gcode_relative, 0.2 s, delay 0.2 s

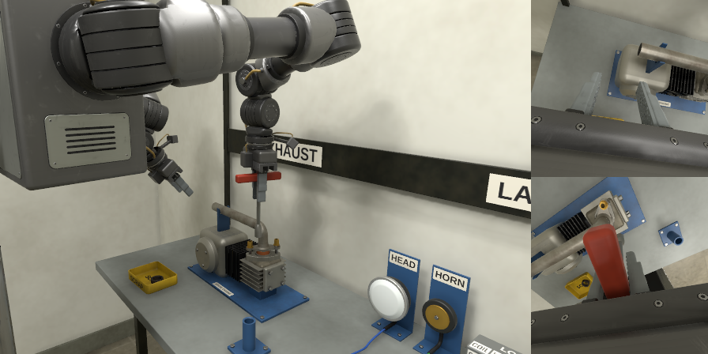R 487 -82 303, 0 0 -100, -39 -92 0, 20. L 466 217 266, 63 -7 -77, -11 -99 0, 48. Camera -176 -733 561, 71 67 -22, 69 -72 1

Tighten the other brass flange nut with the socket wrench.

T1 G91 G1 X21.6 Y-0.2 Z-2.1 A0.0 B-0.4 C-5.4 S0.0
T2 G91 G1 X-0.2 Y0.1 Z0.0
